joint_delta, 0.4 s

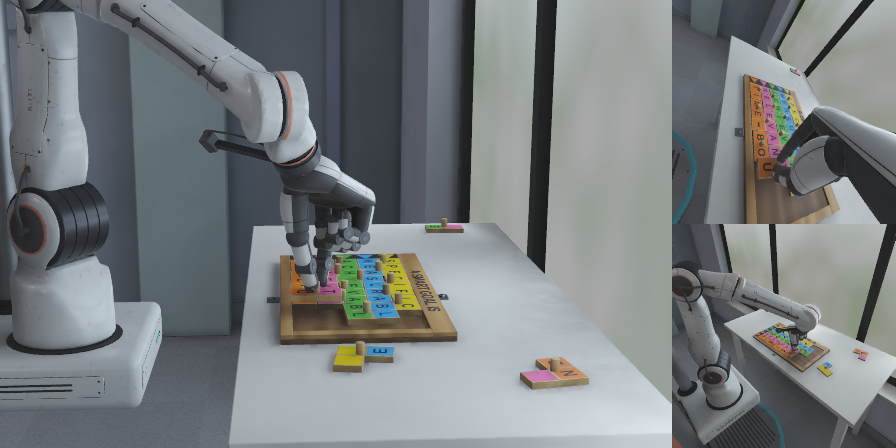R joints 34 -5 124 19 80 -131, 440 -89 65, 1 1 -100, 56 83 2, 0, tips 22 52 176, 23 80 178, 9 63 92, -14 60 82, -31 58 74. Torso joints 304. Base. Camera 384 -1474 448, 6 97 -22, 100 -6 0

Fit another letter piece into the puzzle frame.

R497508504501486502500t501506498i501495498m500500500r500500500l501499501 B500500500
